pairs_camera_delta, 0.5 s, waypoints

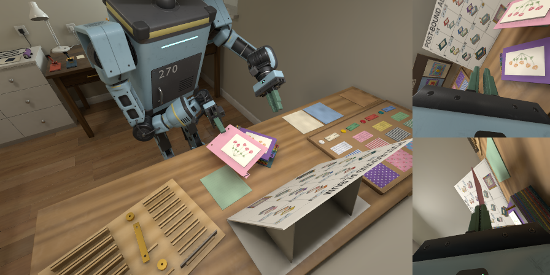R 63 -25 738, 34 70 -63, 28 56 78, 1. L 259 -108 707, 26 94 -22, -49 32 81, 10. Base. Camera 600, -3 -73 -69

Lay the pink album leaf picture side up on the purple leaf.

R: position x=+48 y=-25 z=+80 rotation rx=-13.4 ry=-22.5 rz=-4.4 grip=-1 | L: position x=+0 y=+0 z=+0
